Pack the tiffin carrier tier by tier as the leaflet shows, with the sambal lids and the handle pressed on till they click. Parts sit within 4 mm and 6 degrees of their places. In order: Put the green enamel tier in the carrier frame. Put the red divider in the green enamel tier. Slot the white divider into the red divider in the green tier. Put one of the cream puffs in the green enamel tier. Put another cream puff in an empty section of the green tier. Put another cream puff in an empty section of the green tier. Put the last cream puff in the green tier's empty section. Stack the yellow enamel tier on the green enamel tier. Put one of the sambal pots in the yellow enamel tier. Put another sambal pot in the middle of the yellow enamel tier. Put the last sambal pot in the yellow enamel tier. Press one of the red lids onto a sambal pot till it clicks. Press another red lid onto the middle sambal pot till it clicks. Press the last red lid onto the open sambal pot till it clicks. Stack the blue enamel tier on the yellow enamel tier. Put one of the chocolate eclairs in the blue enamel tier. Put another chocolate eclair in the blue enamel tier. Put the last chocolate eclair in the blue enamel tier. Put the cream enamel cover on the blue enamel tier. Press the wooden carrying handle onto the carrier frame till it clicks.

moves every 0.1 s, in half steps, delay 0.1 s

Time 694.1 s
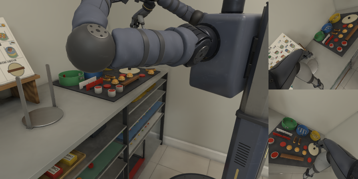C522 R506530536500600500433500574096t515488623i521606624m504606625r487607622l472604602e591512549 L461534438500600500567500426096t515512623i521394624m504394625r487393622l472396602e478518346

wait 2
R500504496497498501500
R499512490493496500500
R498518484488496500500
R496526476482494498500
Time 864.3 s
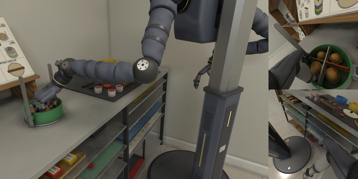C522 R615611533515592464403521513096t515488623i521606624m504606625r487607622l472604602e690537503 L405600432486598514582504557024t515481625i515429625m507455567r490459559l478459553e510550414

L500518500t500494499i501505499
Lt500498500i500502500
L502506501t500501500i500499500
Lt500502500i500498500
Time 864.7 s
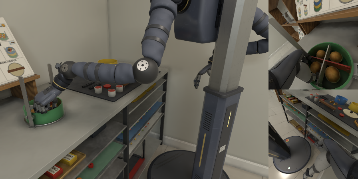C522 R615611533515592464403521513096t515488623i521606624m504606625r487607622l472604602e690537503 L405603431486598514582503557025t514482625i515427625m507456567r490459559l478459553e510551415

Lt500503500i500498500
hold
Li500498500
Lt501503500
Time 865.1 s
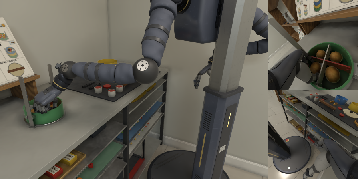C522 R615611533515592464403521513096t515488623i521606624m504606625r487607622l472604602e690537503 L405603431486598514582503557026t514482625i515427625m507456567r490459559l478459553e510551414

Li500497500
Lt501504500
L499502502
L499486502t502505500i500496500
L499464502
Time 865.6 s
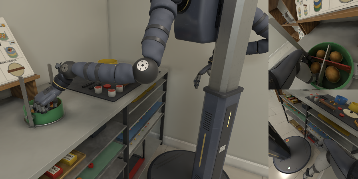C522 R615611533515592464403521513096t515488623i521606624m504606625r487607622l472604602e690537503 L405603431487598514582503557027t514483624i515426625m507456567r490459559l478459553e510551414

L500434500t501502500
L502412501i500501500
L500396500t499497500m500501503r500500502l500500502e487470472
L500388500t499496500m500501505l500501504e480464473
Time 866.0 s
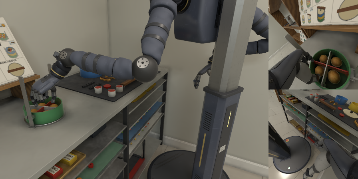C522 R615611533515592464403521513096t515488623i521606624m504606625r487607622l472604602e690537503 L405587432486598514582503557032t516486624i515424625m507456567r490459559l478459553e509548412

L498384499m500501505r500500502e476466478
L498388499t500498500m500500504r500500502l501501503e473468483
L500398500r500500502l501501503e473470487
L499412502r500500502l501500501e473474490
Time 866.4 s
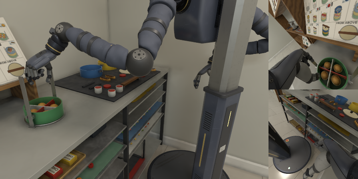C522 R615611533515592464403521513096t515488623i521606624m504606625r487607622l472604602e690537503 L405563431486598514582503557027t515483625i515424625m507457573r490459563l478460558e504541407

L500436500r500500502l500500501
L500460500m500500501r500500502
L500480500
Lr500501501
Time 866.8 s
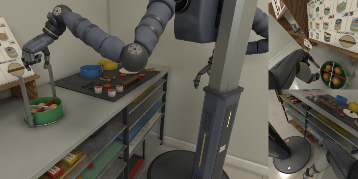C522 R615611533515592464403521513096t515488623i521606624m504606625r487607622l472604602e690537503 L405551431487598514582503557027t515483625i515424625m507457574r490459565l478461559e499536405

hold
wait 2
L492514509500508500500t500495500i500505500
L485530519500514500500
L477548528501522498500t500495500i500505500
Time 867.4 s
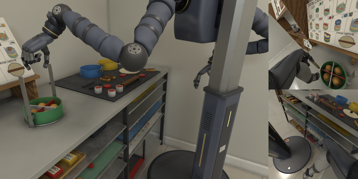C522 R615611533515592464403521513096t515488623i521606624m504606625r487607622l472604602e690537503 L404553433487598515584503554023t515480625i515427625m507457574r490460566l478461559e499537406

L469564537501530498500t500495500i500505500
L463578545501536498500t500495500i500505500e487500508
L461588549498538499500t500495500i500505500e481498511
L462594547498538499500t500495500i501505500e475502517
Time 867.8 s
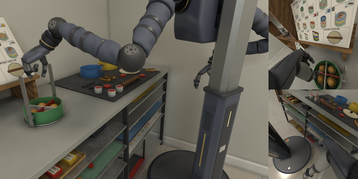C522 R615611533515592464403521513096t515488623i521606624m504606625r487607622l472604602e690536503 L398567441493598517594501534014t515474625i515433625m507457574r490460566l478461559e496537408

L463596545500534500500t500495500i501505500e473506523
L472592536500528500500t500495500i501505500
L480580527500520500500t500495500i500505500
L490560515502512501500t500495500i500505500
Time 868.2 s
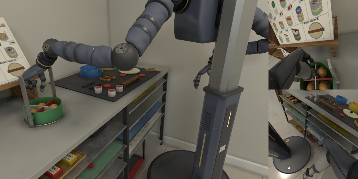C522 R615611533515592464403521513096t515488623i521606624m504606625r487607622l472604602e690537503 L391587450498599517599500511005t515468625i516439626m507457574r490460566l478461559e490538413

L496540507t500495500i500504500
L499520502t500495499i501505499m500500499
L500506500500500500500t499498500i500502500m499500500
L500506500t500499500
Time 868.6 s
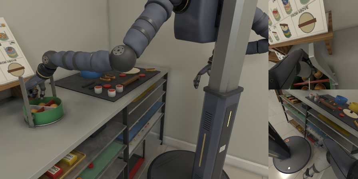C522 R615611533515592464403521513096t515488623i521606624m504606625r487607622l472604602e690537503 L390594451498598518600500508000t515462624i516445625m507457574r490460566l478461559e490540415

L500512500
L500514500
L500514500
L500512500
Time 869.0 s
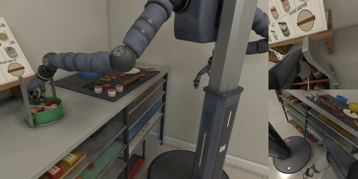C522 R615611533515592464403521513096t515488623i521606624m504606625r487607622l472604602e690537503 L390597451499598518600500508000t515462625i516444626m506457574r490460566l478461559e490541416

L502512501
hold
L501510498t500501500
hold
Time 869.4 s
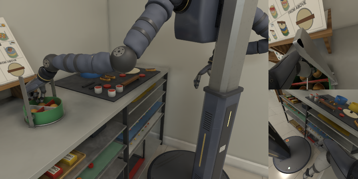C522 R615611533515592464403521513096t515488623i521606624m504606625r487607622l472604602e690537503 L390597451498598518600501507000t515461624i516444626m506457574r490460566l478461559e490541416

hold
L501506498
L501504498t500502501
L502502497
L505502496
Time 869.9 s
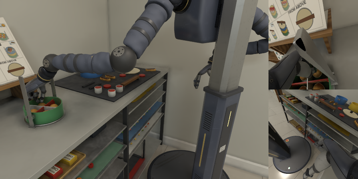C522 R615611533515592464403521513096t515488623i521606624m504606625r487607622l472604602e690537503 L390597451498598518600500507000t515461624i516444626m506457574r490460566l478461559e490541416

L505492496
L504482498
L500476500
L500476500t500499500
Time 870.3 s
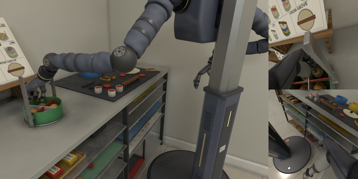C522 R615611533515592464403521513096t515488623i521606624m504606625r487607622l472604602e690537503 L391595451498598518600500508000t515463625i516444626m506457574r490460566l478461559e491540415

L501468498500498500500
L503458495500496500500
L511440486500490500500
L521422475499482502500
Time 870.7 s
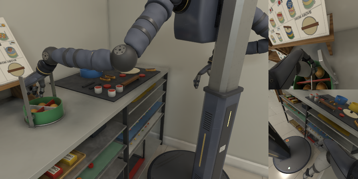C522 R615611533515592464403521513096t515488623i521606624m504606625r487607622l472604602e690537503 L391589450498598518600500509000t515462625i516444626m506457574r490460566l478461559e491539413

L530410465501472503500e525490473
L534406458501466503500e525490473
L536408452502462501500
L537414450500462500500
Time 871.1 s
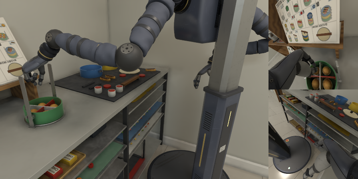C522 R615611533515592464403521513096t515488623i521606624m504606625r487607622l472604602e690537503 L397568442492598517595503531000t515462625i516444626m506457574r490460566l478461559e497537407

L534426455499466502500
L528442464499470502500
L522458474500478500500
L514472483500486500500
